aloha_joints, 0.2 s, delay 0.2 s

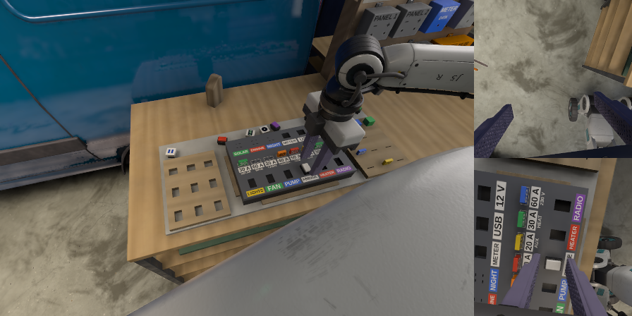R joints 74 83 -81 131 -96 86 -30, 319 -339 75, 0 0 -100, -98 21 0, 41. L joints 123 79 -95 111 -73 114 -133, 349 400 276, 0 0 -100, 20 -98 0, 128. Torso joints 286. Base. Head -28 53. Camera 135 -34 505, 53 -28 -80, -47 -88 0
[2.144, 1.383, -1.650, 1.941, -1.278, 1.981, -2.322, 1.00, 1.289, 1.455, -1.414, 2.292, -1.678, 1.502, -0.525, 0.32, 0.286, 0.000, 0.000, 0.000, -0.487, 0.934]

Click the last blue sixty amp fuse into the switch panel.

[2.144, 1.383, -1.650, 1.940, -1.278, 1.981, -2.322, 1.00, 1.291, 1.661, -1.370, 2.187, -1.598, 1.496, -0.833, 0.16, 0.286, 0.000, 0.000, 0.000, -0.488, 0.933]
